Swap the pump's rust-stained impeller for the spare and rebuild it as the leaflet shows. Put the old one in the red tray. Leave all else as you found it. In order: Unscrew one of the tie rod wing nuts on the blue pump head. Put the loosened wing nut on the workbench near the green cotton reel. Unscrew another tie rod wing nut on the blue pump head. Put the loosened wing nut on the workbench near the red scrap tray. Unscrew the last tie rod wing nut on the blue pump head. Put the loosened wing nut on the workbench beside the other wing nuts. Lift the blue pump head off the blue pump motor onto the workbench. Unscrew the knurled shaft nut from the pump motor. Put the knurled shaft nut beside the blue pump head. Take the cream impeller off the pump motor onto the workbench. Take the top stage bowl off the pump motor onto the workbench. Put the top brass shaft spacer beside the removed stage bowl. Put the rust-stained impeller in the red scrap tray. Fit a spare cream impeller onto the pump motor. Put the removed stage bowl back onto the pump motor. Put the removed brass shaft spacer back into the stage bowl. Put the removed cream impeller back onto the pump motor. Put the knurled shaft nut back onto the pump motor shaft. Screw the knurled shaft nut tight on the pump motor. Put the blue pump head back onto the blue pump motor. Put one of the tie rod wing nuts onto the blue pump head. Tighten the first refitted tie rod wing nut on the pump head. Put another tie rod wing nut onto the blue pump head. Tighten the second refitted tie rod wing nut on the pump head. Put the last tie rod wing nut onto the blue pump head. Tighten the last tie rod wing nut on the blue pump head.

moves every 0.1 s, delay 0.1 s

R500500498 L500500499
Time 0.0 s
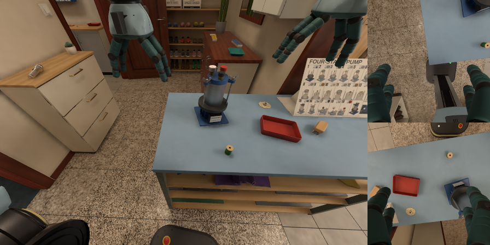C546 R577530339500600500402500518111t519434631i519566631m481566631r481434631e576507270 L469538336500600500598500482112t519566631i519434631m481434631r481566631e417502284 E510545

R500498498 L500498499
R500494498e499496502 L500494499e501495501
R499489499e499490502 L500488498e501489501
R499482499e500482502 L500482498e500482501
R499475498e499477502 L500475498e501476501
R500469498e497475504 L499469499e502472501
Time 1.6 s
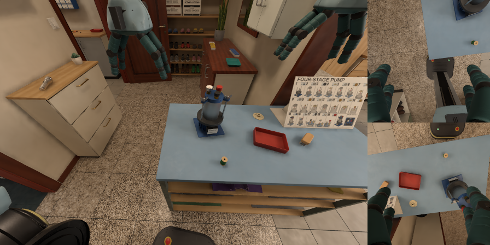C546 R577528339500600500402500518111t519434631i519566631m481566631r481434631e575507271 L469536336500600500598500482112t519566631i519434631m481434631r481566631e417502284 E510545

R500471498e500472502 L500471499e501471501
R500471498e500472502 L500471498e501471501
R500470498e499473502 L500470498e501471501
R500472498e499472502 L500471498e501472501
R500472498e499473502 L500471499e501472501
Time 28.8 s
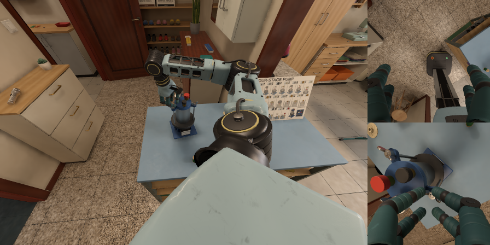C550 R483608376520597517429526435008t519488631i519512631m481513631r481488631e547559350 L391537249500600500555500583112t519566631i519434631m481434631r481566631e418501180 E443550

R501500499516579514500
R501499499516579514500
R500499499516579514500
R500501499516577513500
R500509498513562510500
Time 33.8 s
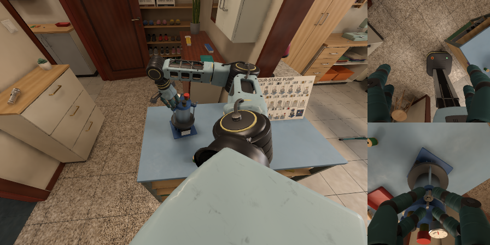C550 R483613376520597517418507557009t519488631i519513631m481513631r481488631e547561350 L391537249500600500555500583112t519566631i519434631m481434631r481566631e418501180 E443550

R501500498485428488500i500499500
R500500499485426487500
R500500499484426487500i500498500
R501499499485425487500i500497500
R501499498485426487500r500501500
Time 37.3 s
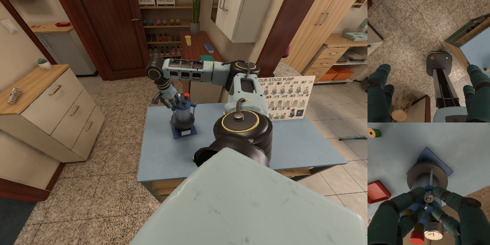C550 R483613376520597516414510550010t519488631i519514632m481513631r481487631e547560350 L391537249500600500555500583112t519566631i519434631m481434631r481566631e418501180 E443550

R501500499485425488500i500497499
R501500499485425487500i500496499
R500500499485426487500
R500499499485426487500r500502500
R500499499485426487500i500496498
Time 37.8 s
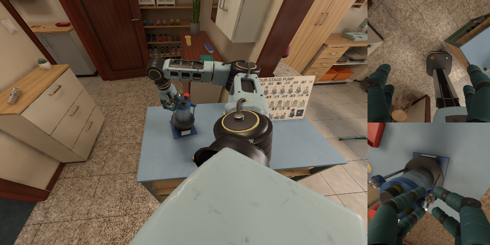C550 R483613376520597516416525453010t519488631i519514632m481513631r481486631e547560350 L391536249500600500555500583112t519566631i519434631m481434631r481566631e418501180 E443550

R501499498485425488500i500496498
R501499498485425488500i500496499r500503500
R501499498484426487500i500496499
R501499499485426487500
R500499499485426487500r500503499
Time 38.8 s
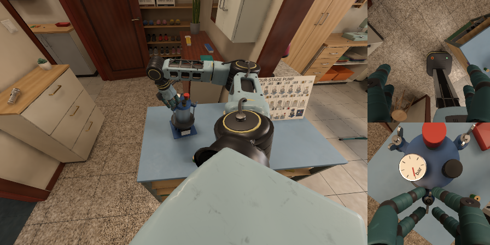C550 R483613376520597516575496434007t519488631i519512631m481513631r481487632e547559350 L391536249500600500555500583112t519566631i519434631m481434631r481566631e418501180 E443550

hold
Ri500498499
Ri500499500r500502499
R501493499501503500500
R501484499502508501500
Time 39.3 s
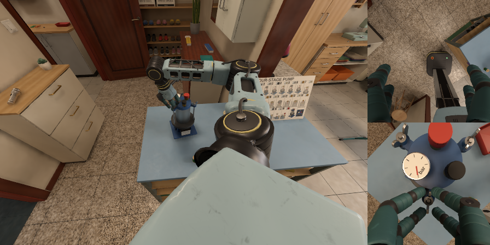C550 R483613376520597517576495435007t519488631i519511631m481513631r481488631e547559350 L391536249500600500555500583112t519566631i519434631m481434631r481566631e418501180 E443550

R501480499505523504500
R500484498509544508500i500501500r500501500
R501491498513562511500r500499500
R500497499515573512500i500502500r500498501
R500498499516577513500
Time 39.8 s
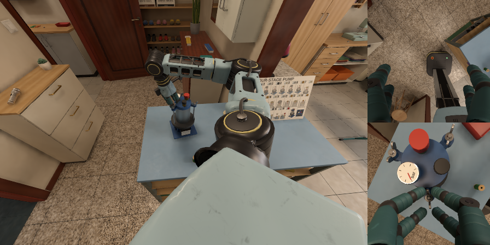C550 R483608376520597517538508408007t519488631i519512631m481513631r481489630e547558350 L391536249500600500555500583112t519566631i519434631m481434631r481566631e418501180 E443550

R500499499516579513500
R500499499516579514500
R501499498516580514500
R501499498516580514500
R501499498516580513500
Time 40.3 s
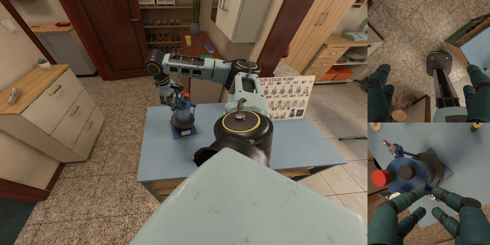C550 R483608376520597516446525420008t519488631i519513631m481513631r481488631e547559350 L391537249500600500555500583112t519566631i519434631m481434631r481566631e418501180 E443550

R500499499516580513500e498499501
R500500499517579513500
R500499499517579513500
R500499498517579514500
R501504498515570512500
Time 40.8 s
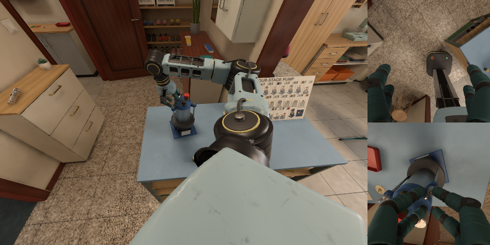C550 R483608376520597516405516527008t519488631i519513631m481513631r481488631e547559350 L391537249500600500555500583112t519566631i519434631m481434631r481566631e418501180 E443550

R501514498511553509500
R501519499504521504500
R501515499497484498500
R500507499491453493500
R501502498487436489500
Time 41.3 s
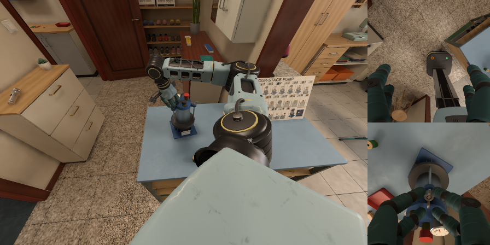C550 R483613376520597516423505563008t519488631i519513631m481513631r481488631e547560350 L391537249500600500555500583112t519566631i519434631m481434631r481566631e418501180 E443550

R500500498485429488500i500499500
R500500498485427487500
R500499499485426488500
R500499499485426488500
R501499499484425487500i500497499r500502499e499497501
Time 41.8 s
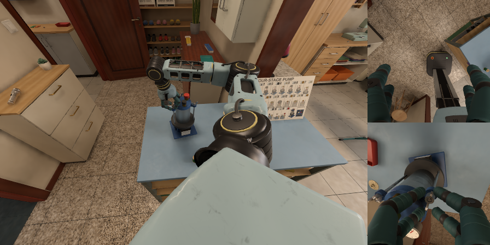C550 R483613376520597516407524472010t519488631i519515632m481513631r481486632e547560350 L391537249500600500555500583112t519566631i519434631m481434631r481566631e418501180 E443550

R501499498485425487500i500496499
R501499498485425487500r500503499
R500499498485426487500i500495499
R500499499485426487500
R500499499485426487500i500496499r500503499
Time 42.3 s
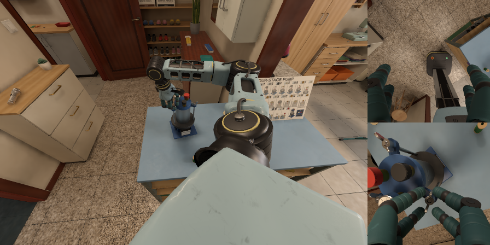C550 R483613376520597516480520404009t519488631i519513631m481513631r481486631e547559350 L391537249500600500555500583112t519566631i519434631m481434631r481566631e418501180 E443550

R500499499485426488500r500503499
R500499498485426488500
R501493498488440490500r500503500
R501484498493467494500
R501480499501502500500
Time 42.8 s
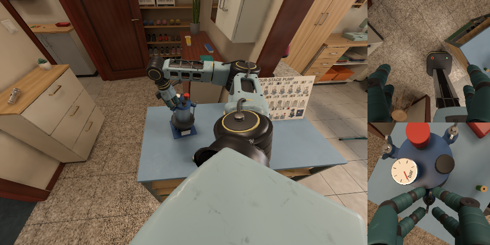C550 R483613376520597516562500422008t519488631i519512631m481513631r481487631e547559350 L391537249500600500555500583112t519566631i519434631m481434631r481566631e418501180 E443550

R501484498507536506500i500500499
R501491498512559510500i500502500r500502499
R500496498515572512500r500499499
R500499499516577513500i500502501r500498500e499499501
R500499499516579513500
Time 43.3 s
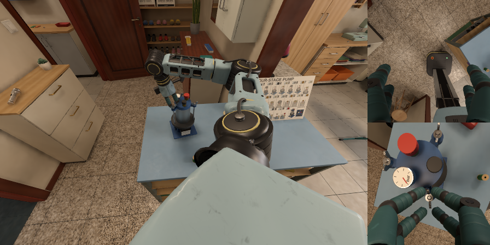C550 R483608376520597516518513402007t519488631i519512630m481513631r481489631e547559350 L391537249500600500555500583112t519566631i519434631m481434631r481566631e418501180 E443550

R500499499516580514500
R501499499516580513500
R501499499517580513500
R501499499517580513500
R500499498517579514500
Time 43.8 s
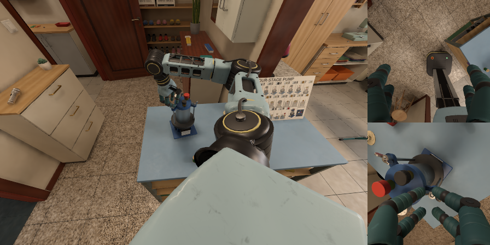C550 R483607376520597516429526435008t519488631i519513631m481513631r481488631e547559350 L391537249500600500555500583112t519566631i519434631m481434631r481566631e418501180 E443550

R500499498517579514500
R500499498516579514500
R500499499516580514500
R500505499514570512500e499498501
R501515499511553509500e499500500
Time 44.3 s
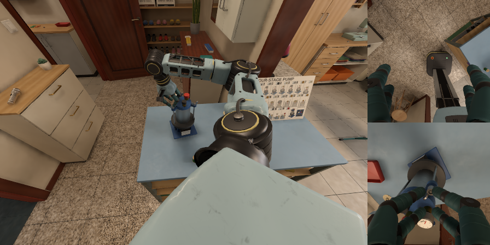C550 R483607376520597516408513537008t519488631i519513631m481513631r481488631e547559350 L391537249500600500555500583112t519566631i519434631m481434631r481566631e418501180 E443550

R501518498504520503500
R501514498497482497500
R501507498490451492500
R501502498486433489500
R501501498484425488500i500498499
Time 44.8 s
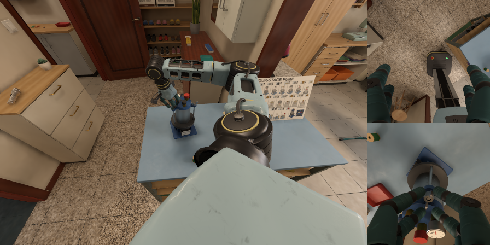C550 R483612376520597516417508556010t519488631i519514632m481513631r481487631e547560350 L391537249500600500555500583112t519566631i519434631m481434631r481566631e418501180 E443550

R501500499484422487500i500497499
R500500499484422487500
R500499499484422487500i500496499
R500499499484422487500
R500499499484421487500
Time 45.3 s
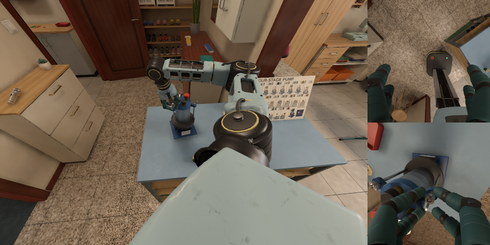C550 R483613376520597516419525447010t519488631i519514632m481513631r481486631e547560350 L391537249500600500555500583112t519566631i519434631m481434631r481566631e418501180 E443550

R501499499484421487500i500496498r500503499
R501499498484421487500
R501499498484422487500
R500499498484422487500i500496499e499498501
R500499499484422487500r500503499
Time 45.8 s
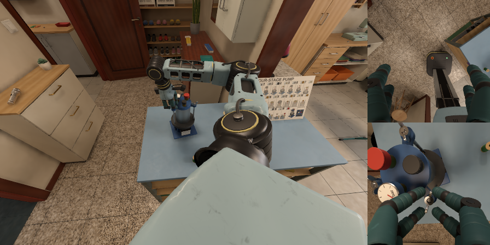C550 R483613376520597516501516401008t519488631i519512631m481513631r481486631e547560350 L391537249500600500555500583112t519566631i519434631m481434631r481566631e418501180 E443550

R500499499485422487500
R500499499487434489500
R500499498492456493500i500499500r500502500
Ri500502500r500499500
R501499498i500503501r500499501
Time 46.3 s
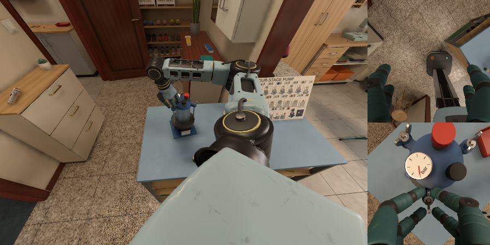C550 R483612376520597516583492445006t519488631i519510630m481513631r481489631e547559350 L391537249500600500555500583112t519566631i519434631m481434631r481566631e418501180 E443550

hold
hold
hold
R501500500495503506500
R502500501491505512500
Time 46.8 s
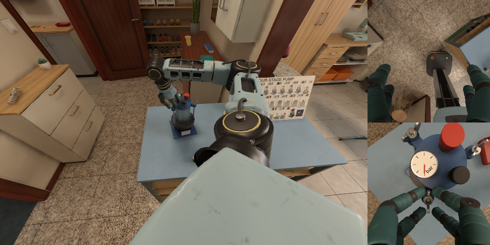C550 R483613376519597516585492449008t519488631i519512631m481513631r481488631e548559350 L391537249500600500555500583112t519566631i519434631m481434631r481566631e418501180 E443550

R503500501487507516500
R504500501487507517500
R503499500490506513500
hold
hold
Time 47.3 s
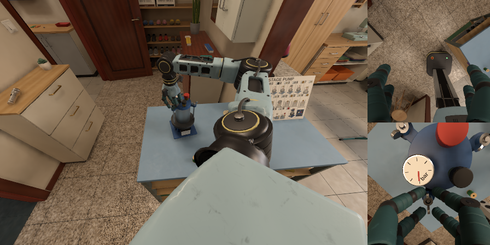C550 R484613376502600501582499443008t519488631i519512631m481513631r481488631e553557348 L391536249500600500555500583112t519566631i519434631m481434631r481566631e418501180 E443550

Rt500505500i500495500m500496500r500506500
hold
Rt500505500i500495500m500496500r500506500
Rt500499500i500499500m500496500r500502500
Rt500503499i500495498m500496499r500505498
Rt500507497i500490495m500491496r500511495
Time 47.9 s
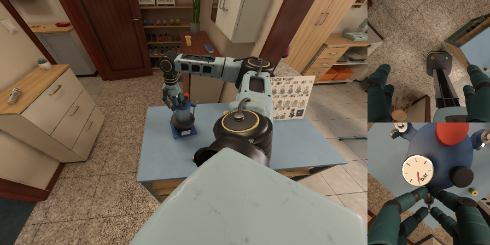C550 R484613376500600500582500442002t519491631i519509632m481510631r481492632e555556347 L391537249500600500555500583112t519566631i519434631m481434631r481566631e418501180 E443550

Rt500511495i500485493m500487493r500516492
Ri500486493m500487493
Rr500515492
R501497499t500508496
R501495499
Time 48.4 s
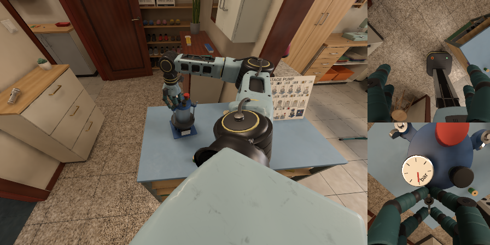C550 R484613376500600500582500442000t519493631i519508631m481508630r481493631e555556347 L391537249500600500555500583112t519566631i519434631m481434631r481566631e418501180 E443550

hold
hold
R500498498
hold
hold
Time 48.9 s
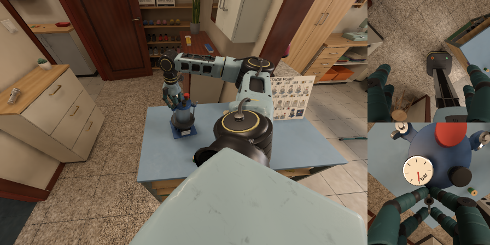C550 R484612377500600500582500442000t519493630i519508631m481509630r481494631e555556347 L391537249500600500555500583112t519566631i519434631m481434631r481566631e418501180 E443550

R500492498
R501486495500501500500
R506483483500504500500
R511486468500508500500
R516502454500513500500
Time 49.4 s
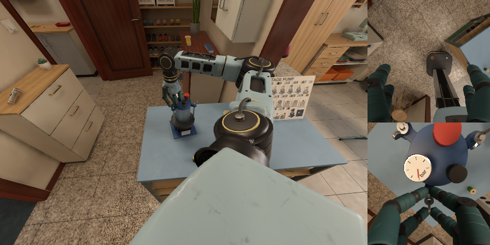C550 R484608374500600500580500440000t519493630i519508631m481509630r481494631e557555346 L391537249500600500555500583112t519566631i519434631m481434631r481566631e418501180 E443550

R518522446500516500500
R517545448500518500500
R515561455499519500500
R512573465499520500500
R509579473499520500500
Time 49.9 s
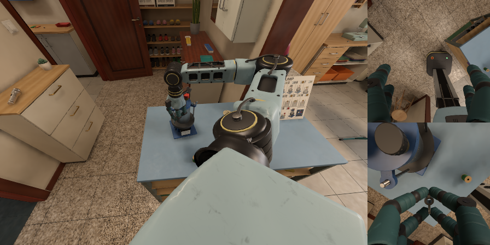C550 R489618358500600501567501426000t519493630i519508631m481509630r481494631e563552343 L391536250500600500555500583112t519566631i519434631m481434631r481566631e418501181 E443550

R507582480499520500500
R505582485499519501500
R504579490500515501500
R503574493500511501500
R502563496
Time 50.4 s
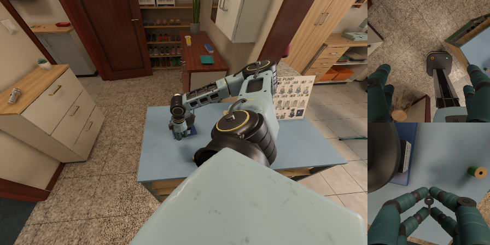C550 R492653350500600499545499411000t519493630i519508631m481509630r481494631e557561346 L391537250500600500555500583112t519566631i519434631m481434631r481566631e418501180 E443550

R502550497e480521506
R501535498
R500523499
hold
R500505499501500500500
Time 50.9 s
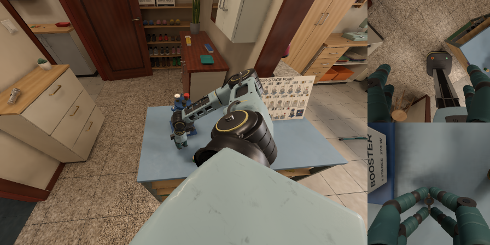C550 R492670350500600499541499409000t519493630i519508631m481509630r481494631e551567347 L391537249500600500555500583112t519566631i519434631m481434631r481566631e418501180 E443550

hold
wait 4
Rt500504498i500493497m500493497r500507497
Rt500501500i500501500m500501500r500501500
Rt500498500i500502500m500502500r500498500
Rt500496500i500504500m500504500r500496500
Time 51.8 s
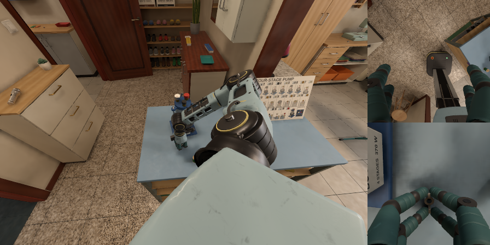C550 R492671350500600500541500409002t519492631i519510631m481511631r481492631e551567348 L391537250500600500555500583112t519566631i519434631m481434631r481566631e418501180 E443550

Rt500496500r500496500
Ri500503500r500496500
Rt500498500r500496500
hold
R501494499t500499500i500501500
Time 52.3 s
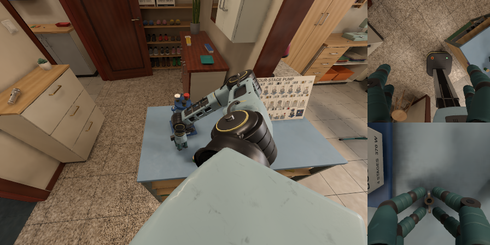C550 R492671350500600500541500409009t519487631i519513631m481513631r481487631e551567348 L391537250500600500555500583112t519566631i519434631m481434631r481566631e418501180 E443550

R501484499
R500467500500510500500t500499500
R500450500498528499500
R500436502497548498500t500502500i500496499m500497500r500504499
R500427503496562496500t500505499i500491497m500492498r500509497
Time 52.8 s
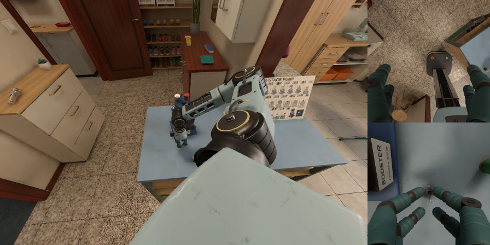C550 R492661350500600499527499404011t519486631i519514631m481513631r481486631e554563347 L391537249500600500555500583112t519566631i519434631m481434631r481566631e418501180 E443550

R500423506495570495500t500501500i500497499m500498499r500504499
R500421509495573494500i500502501m500502501r500498501
R500421513495574493500t500498501
R500421517495575492500
R500423522496575491500r500498500
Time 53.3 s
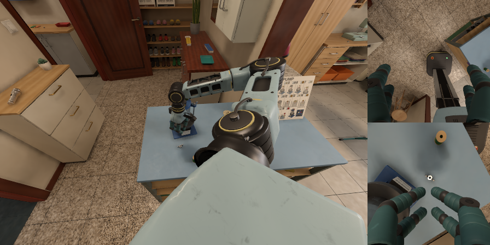C550 R492631354502600493438495421007t519488631i519511631m481512631r481489631e562554343 L391537250500600500555500583112t519566631i519434631m481434631r481566631e418501180 E443550

R500424527496575490500
R500428534496575488500
R500431541497575487500
R500438549497574486500
R500446557498574485500
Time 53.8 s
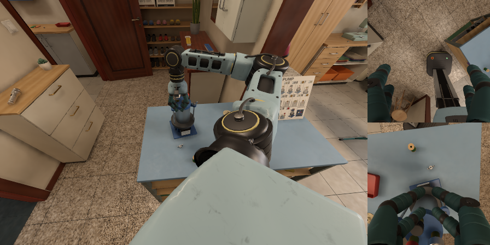C550 R492601369504599484402508520008t519487631i519512631m481513631r481487631e559553345 L391537250500600500555500583112t519566631i519434631m481434631r481566631e418501180 E443550

R500459564498574484500e453509521
R499475569498574483500e444502520 Le499499500
R500494568499565483500e442496517 Le499500501
R500512563500551486500e443496514
R501524549502534489500e452499509
